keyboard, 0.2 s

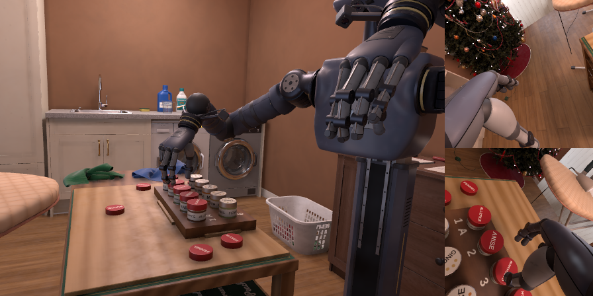R -108 220 856, 2 100 -2, -53 0 -85, 59, tips 15 10 124, 24 83 125, 6 84 126, -10 41 66, -22 39 59. L 182 32 421, 0 100 0, 76 0 65, 96, tips 15 12 123, 21 -106 124, 4 -106 125, -13 -107 122, -28 -104 102. Base. Camera 334, 1 16 99, 100 -4 0

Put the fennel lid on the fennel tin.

R> d15 r2 s45 x1
